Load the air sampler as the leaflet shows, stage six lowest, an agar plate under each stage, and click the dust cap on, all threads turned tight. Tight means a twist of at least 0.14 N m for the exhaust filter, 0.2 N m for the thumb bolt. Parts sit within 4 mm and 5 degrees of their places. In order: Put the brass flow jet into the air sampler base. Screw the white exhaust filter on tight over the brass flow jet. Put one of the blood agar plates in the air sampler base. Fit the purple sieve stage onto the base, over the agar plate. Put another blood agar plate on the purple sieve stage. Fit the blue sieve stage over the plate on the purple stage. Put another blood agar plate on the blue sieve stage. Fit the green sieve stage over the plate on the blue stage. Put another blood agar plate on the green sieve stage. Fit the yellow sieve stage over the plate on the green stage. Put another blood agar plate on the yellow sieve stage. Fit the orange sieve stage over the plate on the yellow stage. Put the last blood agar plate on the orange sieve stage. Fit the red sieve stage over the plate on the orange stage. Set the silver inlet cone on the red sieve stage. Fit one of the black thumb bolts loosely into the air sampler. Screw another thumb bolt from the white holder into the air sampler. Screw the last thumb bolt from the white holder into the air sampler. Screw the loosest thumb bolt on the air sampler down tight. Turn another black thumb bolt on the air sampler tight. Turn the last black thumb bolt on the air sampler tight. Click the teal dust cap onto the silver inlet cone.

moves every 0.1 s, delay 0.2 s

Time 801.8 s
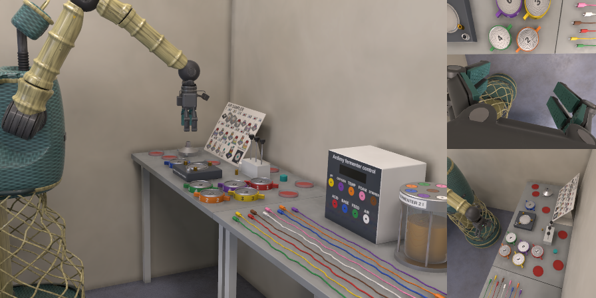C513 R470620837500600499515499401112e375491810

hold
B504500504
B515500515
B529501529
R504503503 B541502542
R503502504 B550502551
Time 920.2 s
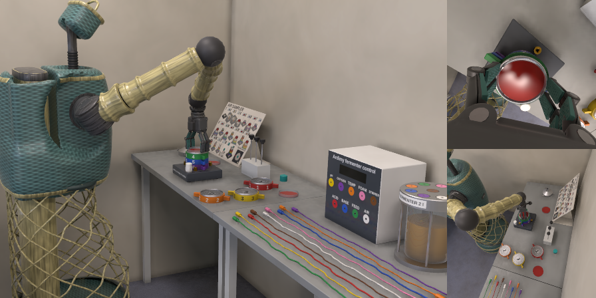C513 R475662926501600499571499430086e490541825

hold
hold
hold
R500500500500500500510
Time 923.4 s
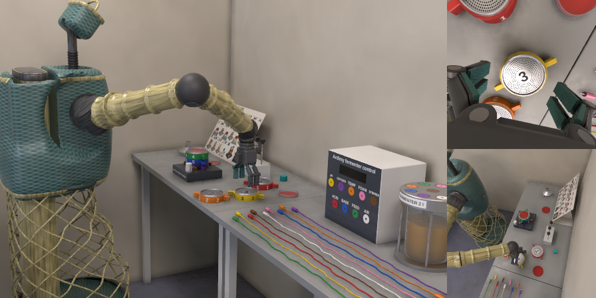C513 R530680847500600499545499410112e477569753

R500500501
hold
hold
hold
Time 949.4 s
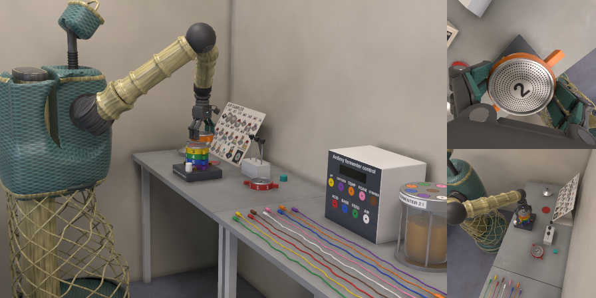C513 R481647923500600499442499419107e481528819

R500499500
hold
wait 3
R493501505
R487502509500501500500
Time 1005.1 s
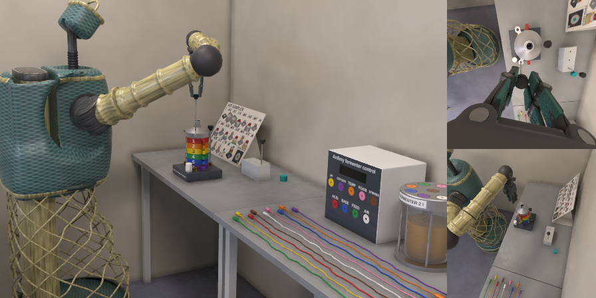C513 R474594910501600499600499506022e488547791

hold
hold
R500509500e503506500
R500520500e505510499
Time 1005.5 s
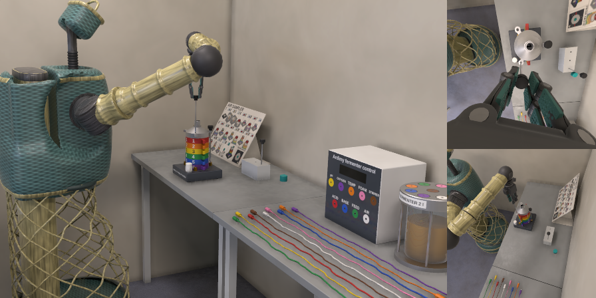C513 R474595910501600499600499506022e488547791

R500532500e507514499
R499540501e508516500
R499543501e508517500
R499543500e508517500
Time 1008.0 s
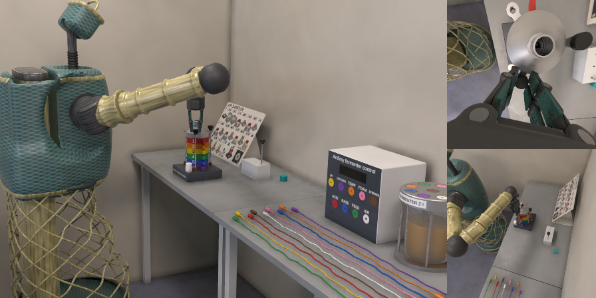C513 R474634910500600499600500501022e495563792

R498501502500517500500
R498501501500517500500e499498500
R498501500500517500500
R498501499500516500500
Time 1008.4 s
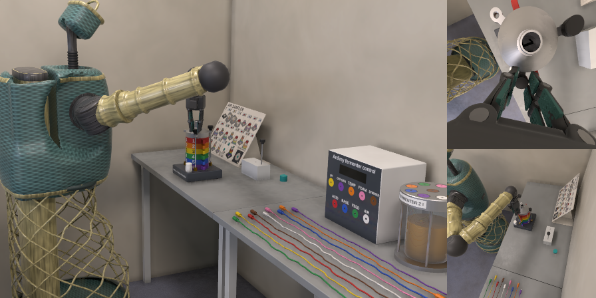C513 R474634910500600499597500477022e494561792

R499501499500516500500
R500501499500517500500e500499499
R500501500500517500500
R499501500500519500500
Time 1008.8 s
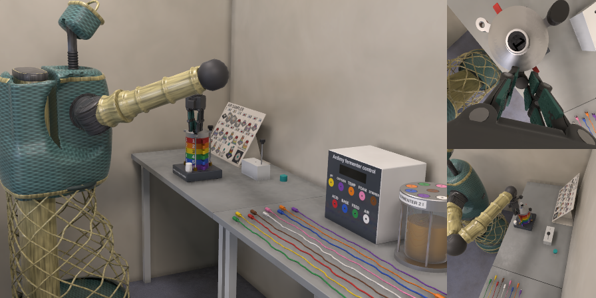C513 R474634910500600499589499454022e494560792

R499501501500530500500e498494500
R499501500500542501500
R499501500500548501500e495489501
R499501500500549500500e495489502
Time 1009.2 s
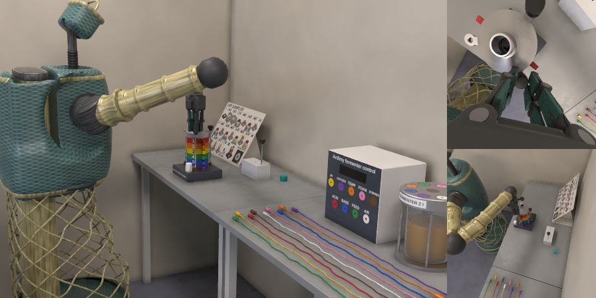C513 R474634910500600499568499427022e493558792

R499501500500549500500
R499501501500549501500e495487503
R499501501500549500500e495488503
R499501501500549500500
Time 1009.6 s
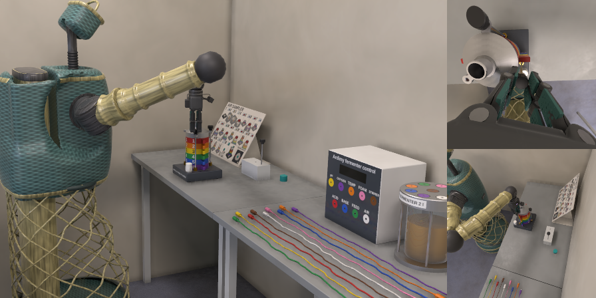C513 R474634910500600499502499400022e490552793

R499501501500549501500e493486503
R499501501500546500500e495488503
R499499501500528500500
R499498501500510500500
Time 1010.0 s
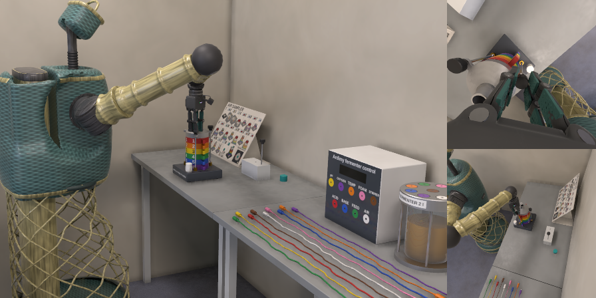C513 R474634910500600499434499425022e488546794

R499497501
hold
hold
R499497501500499500510
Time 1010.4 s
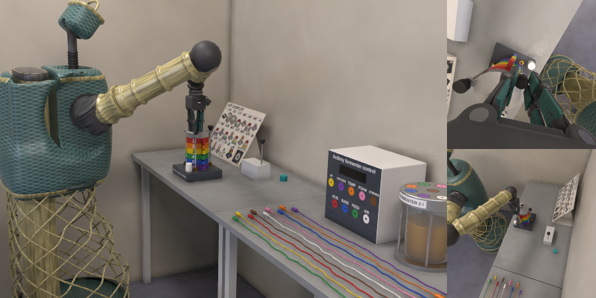C513 R474634910500600499417500445022e487544794

R499497501500499500507
hold
hold
R500500500500488500500
R500499500500467500500e505512497
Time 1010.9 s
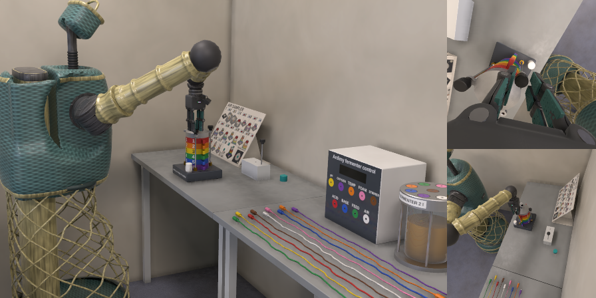C513 R474633910500600499417500444030e487543795

R499498500500453500500
R500499500500449500500e508517497
R500499500500448500500
R500501500500448500500e507516498
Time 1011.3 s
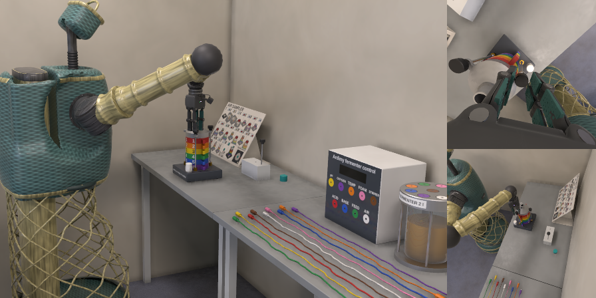C513 R474633910500600499447499415030e488547793

R500500500500448500500e507517499
R500500501500448500500e507516499
R500500501500448500500
R499500500500448500500e505513500
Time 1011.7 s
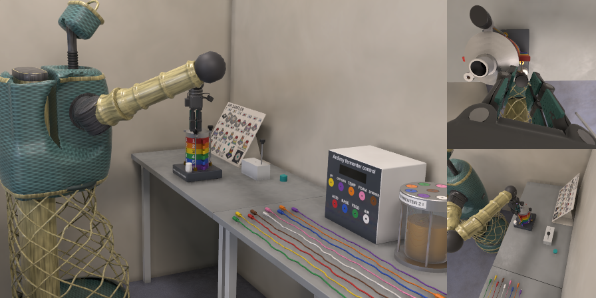C513 R474633910500600499523499403030e491554792

R499500500500448499500e506516499
R500500500500448499500
R500500500500448500500e504511500
R499500500500448500500e504512500
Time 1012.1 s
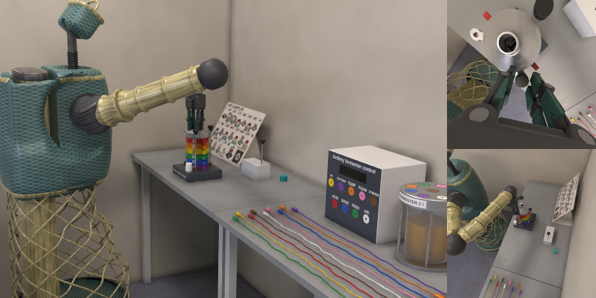C513 R474633910500600499586500449030e494560792

R500501500500448500500e504513502
R500500501500448500500
R500500501500448500500e504511501
R499499500500448499500e504513501
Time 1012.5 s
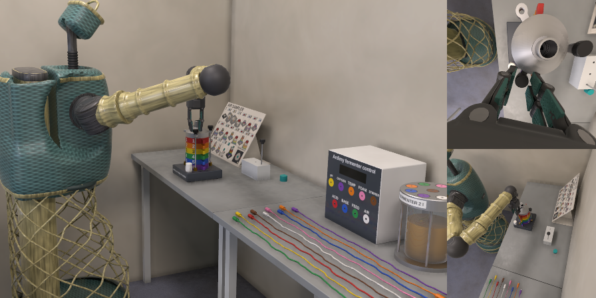C513 R474633910500600499597500525030e496565792

R499500500500448499500
R500500500500448500500e503510501
R500500500500448500500e503512502
R500500500500448500500
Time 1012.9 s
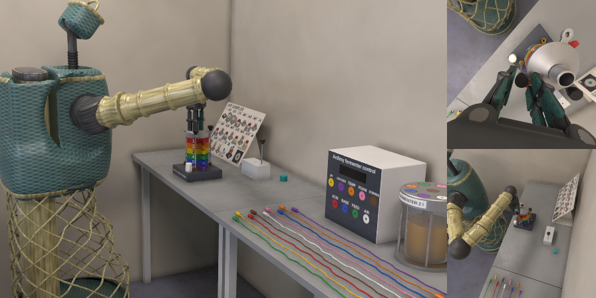C513 R474633910500600499550500587030e497570792

R500500500500448500500e503511500
R499499500500448500500
R500500501500448500500e503510502
R500500500500448499500
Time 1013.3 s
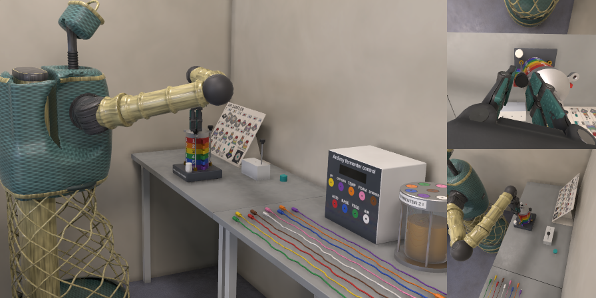C513 R474633910500600499474501596030e498574792

R500500500500448499500e502509501
R499500500500448500500e503513501
R500501500499460500500
R501501500500481500500
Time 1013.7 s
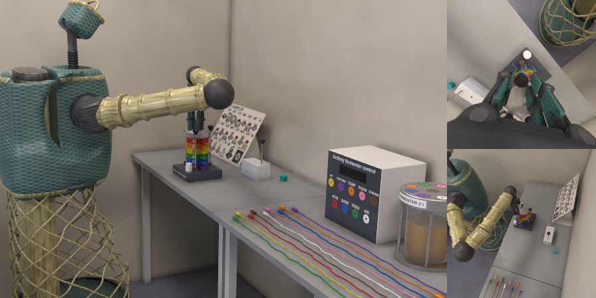C513 R474633910500600499413501549030e499578792

hold
hold
R500500500500501500485
hold
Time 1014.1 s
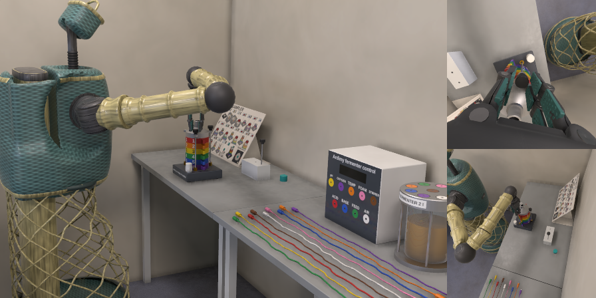C513 R474633910500600500401500514030e500581792

hold
hold
R501499500499503500500
R501499500499521500500e500498501
